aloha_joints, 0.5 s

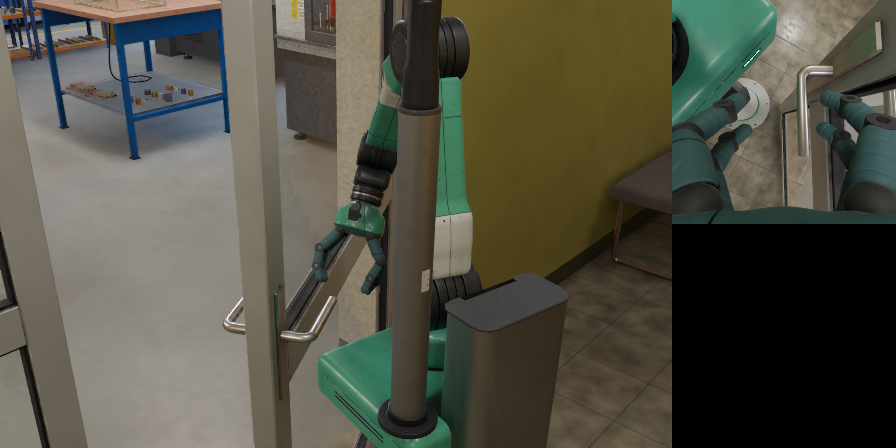R joints 15 5 140 27 60 -77, 262 51 1105, -25 48 -84, 75 65 14, 71, tips 18 -44 147, 18 43 146, -18 43 146, -18 -44 147. Torso joints 871. Camera -727 701 1775, 76 -49 -42, -54 -84 -1
[0.253, 0.095, 2.450, 0.477, 1.056, -1.342, 0.56, 0.018, -0.044, 0.147, 0.018, 0.043, 0.146, -0.018, 0.043, 0.146, -0.018, -0.044, 0.147, 0.871]

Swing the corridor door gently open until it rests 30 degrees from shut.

[0.326, 0.011, 2.438, 0.415, 1.166, -1.338, 0.56, 0.018, -0.044, 0.146, 0.018, 0.044, 0.146, -0.018, 0.044, 0.146, -0.018, -0.044, 0.146, 0.871]
